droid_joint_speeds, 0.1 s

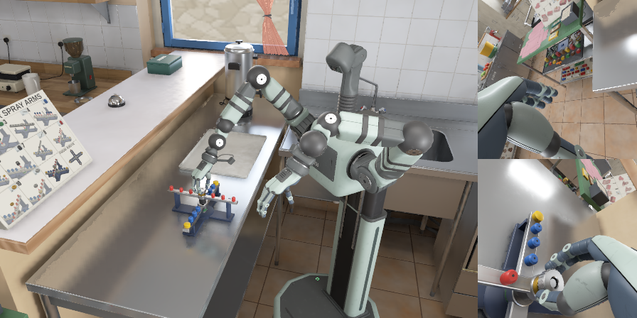R joints 145 13 -4 112 -10 0 -28, 532 -222 123, -1 1 -100, 95 32 -1, 25, tips 11 19 104, 21 54 105, 6 60 105, -9 36 47. L joints 167 39 38 103 60 -24 -34, 494 268 354, 0 0 -100, -100 0 0, 81, tips 13 10 103, 18 -89 104, 3 -89 105, -11 -90 102. Torso joints 731. Base. Camera 975 1040 1005, -38 -79 -49, -90 43 0

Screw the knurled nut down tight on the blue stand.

[0.01, 0.00, 0.00, 0.01, 0.00, 0.00, 0.00, 0.66, 0.001, -0.011, 0.003, 0.004, 0.012, 0.003, 0.001, 0.012, 0.003, 0.000, 0.000, 0.000, 0.01, 0.01, 0.00, 0.01, 0.00, 0.00, 0.00, 0.00, 0.000, 0.000, 0.000, 0.000, 0.000, 0.000, 0.000, 0.000, 0.000, 0.000, 0.000, 0.000, 0.000, 0.000, 0.000, 0.00]
